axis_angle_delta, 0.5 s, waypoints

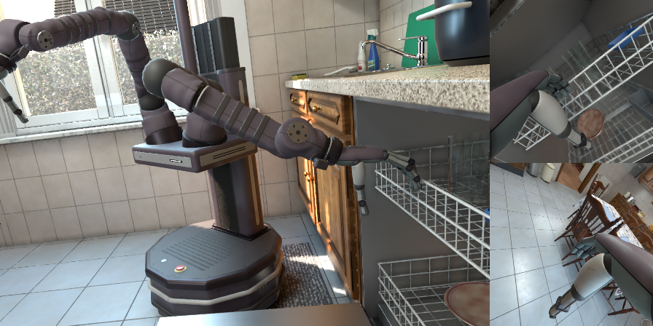R 675 57 908, 0 0 -100, 100 0 0, 114, tips 15 -24 137, 21 109 141, 4 109 141, -13 110 136, -28 111 118. L 135 850 653, -28 33 -90, 58 -69 -44, 104, tips 15 18 139, 21 -103 141, 4 -98 141, -12 -102 137, -27 -105 120. Camera 848 1154 937, -67 -70 -23, -70 71 -12

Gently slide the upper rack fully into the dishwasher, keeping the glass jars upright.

right position: 0.0 -0.1 0.0; rotation: 0.60 -0.16 -0.79 0.1
left position: 7.7 -8.1 2.4; rotation: -0.77 -0.47 -0.43 0.8; gripper: 11.4; thumb: 0.0 0.6 -0.2; index: 0.0 -0.7 0.0; middle: 0.0 -1.7 -0.1; ring: -0.1 -0.9 -0.1; little: 0.0 -0.5 -0.2
